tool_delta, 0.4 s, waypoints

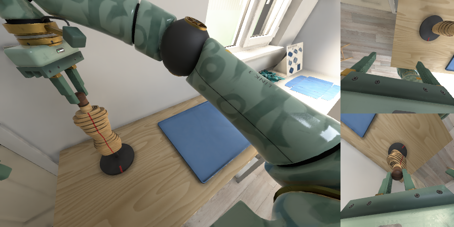R -245 165 257, 0 100 1, -3 1 -100, 28. L -364 219 55, 0 100 0, 88 0 47, 110. Base. Head -28 42. Camera 517, 0 67 74, 100 0 0

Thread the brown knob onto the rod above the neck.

R501499500499500551515 L500501500500500500500 B500500500
